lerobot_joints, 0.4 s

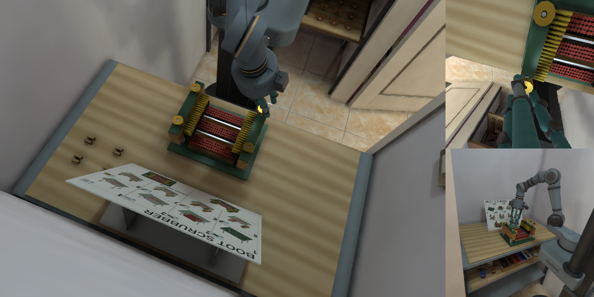R joints 6 -31 14 113 2 72 -60, 430 193 181, -23 26 -94, 76 -55 -34, 34. Torso joints 759. Base. Camera 887 208 838, -40 -11 -91, -37 93 5
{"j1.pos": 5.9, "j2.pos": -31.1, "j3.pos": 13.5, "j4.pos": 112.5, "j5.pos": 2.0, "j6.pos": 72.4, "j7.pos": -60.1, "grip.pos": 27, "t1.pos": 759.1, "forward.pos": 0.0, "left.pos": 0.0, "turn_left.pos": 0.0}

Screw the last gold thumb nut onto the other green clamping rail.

{"j1.pos": 5.8, "j2.pos": -31.3, "j3.pos": 13.9, "j4.pos": 114.1, "j5.pos": 3.3, "j6.pos": 70.2, "j7.pos": -60.0, "grip.pos": 24, "t1.pos": 759.1, "forward.pos": 0.0, "left.pos": 0.0, "turn_left.pos": 0.0}
